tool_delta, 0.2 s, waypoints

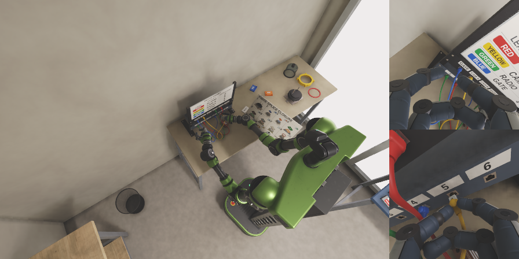R 171 1631 948, -55 57 61, 84 40 38, 0, tips 0 -9 146, 12 12 144, -12 -22 98. L -28 1401 678, -40 55 74, 51 -53 67, 0, tips 0 13 146, 12 -21 146, -12 22 97. Base. Camera 2552, -4 89 45, 100 5 0

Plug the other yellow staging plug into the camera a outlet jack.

R502500502t500527484i500470483m500500499 Lt500500500i500499500m500500500 B500500500
